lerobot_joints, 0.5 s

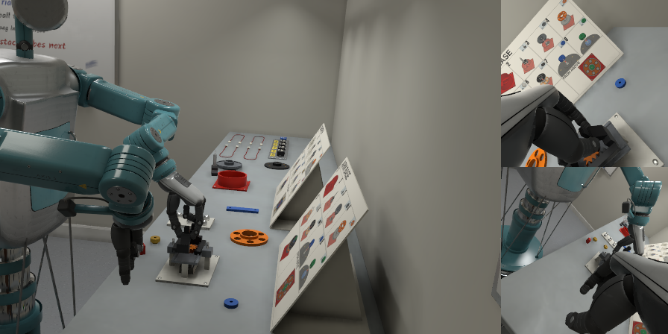R joints 96 65 -94 72 128 -87 -96, 472 -396 143, 0 0 -100, -18 98 0, 20, tips 15 22 124, 15 72 126, 7 43 74. L joints 86 -6 -91 81 39 -86 87, 510 -116 105, 2 1 -100, -100 4 -2, 6, tips 16 -33 124, 15 -63 125, 7 -45 62. Torso joints 280. Base. Camera 733 -1152 533, -8 97 -24, 99 10 7
{"right_j1.pos": 95.8, "right_j2.pos": 64.8, "right_j3.pos": -94.0, "right_j4.pos": 71.7, "right_j5.pos": 128.1, "right_j6.pos": -86.8, "right_j7.pos": -96.5, "right_grip.pos": 21, "right_thumb_x.pos": 14.8, "right_thumb_y.pos": 22.2, "right_thumb_z.pos": 124.4, "right_index_x.pos": 14.8, "right_index_y.pos": 71.8, "right_index_z.pos": 125.7, "right_middle_x.pos": 6.6, "right_middle_y.pos": 43.2, "right_middle_z.pos": 73.8, "left_j1.pos": 85.7, "left_j2.pos": -6.4, "left_j3.pos": -91.0, "left_j4.pos": 80.7, "left_j5.pos": 39.5, "left_j6.pos": -86.2, "left_j7.pos": 86.7, "left_grip.pos": 6, "left_thumb_x.pos": 16.1, "left_thumb_y.pos": -33.1, "left_thumb_z.pos": 123.9, "left_index_x.pos": 15.3, "left_index_y.pos": -62.5, "left_index_z.pos": 124.8, "left_middle_x.pos": 6.7, "left_middle_y.pos": -44.9, "left_middle_z.pos": 62.3, "t1.pos": 280.3, "forward.pos": 0.0, "left.pos": 0.0, "turn_left.pos": 0.0}

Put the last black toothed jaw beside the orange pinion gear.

{"right_j1.pos": 95.7, "right_j2.pos": 64.8, "right_j3.pos": -94.0, "right_j4.pos": 71.7, "right_j5.pos": 128.1, "right_j6.pos": -86.8, "right_j7.pos": -96.5, "right_grip.pos": 21, "right_thumb_x.pos": 14.7, "right_thumb_y.pos": 22.4, "right_thumb_z.pos": 124.4, "right_index_x.pos": 14.7, "right_index_y.pos": 71.6, "right_index_z.pos": 125.7, "right_middle_x.pos": 6.5, "right_middle_y.pos": 43.9, "right_middle_z.pos": 73.3, "left_j1.pos": 85.5, "left_j2.pos": -5.7, "left_j3.pos": -91.1, "left_j4.pos": 81.3, "left_j5.pos": 39.3, "left_j6.pos": -85.6, "left_j7.pos": 86.3, "left_grip.pos": 0, "left_thumb_x.pos": 17.9, "left_thumb_y.pos": -48.2, "left_thumb_z.pos": 118.8, "left_index_x.pos": 17.8, "left_index_y.pos": -47.6, "left_index_z.pos": 119.9, "left_middle_x.pos": 6.7, "left_middle_y.pos": -45.0, "left_middle_z.pos": 62.2, "t1.pos": 280.3, "forward.pos": 0.0, "left.pos": 0.2, "turn_left.pos": 0.0}
